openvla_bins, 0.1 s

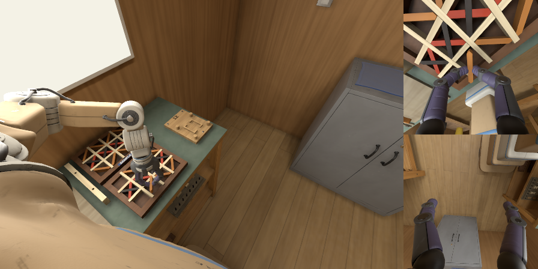R 450 275 221, 0 66 75, -85 -39 34, 126, tips 0 -74 146, 0 74 147. L -193 185 681, -2 74 68, 98 -12 16, 3, tips 0 10 145, 0 -10 146. Base. Head 31 49. Camera 691, 0 -66 -75

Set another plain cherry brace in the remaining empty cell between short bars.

128 128 128 128 128 128 255 128 128 128 128 128 128 128 129 129 128 128 128 0 128 128 128 128 128 128 128 128 128 128 128
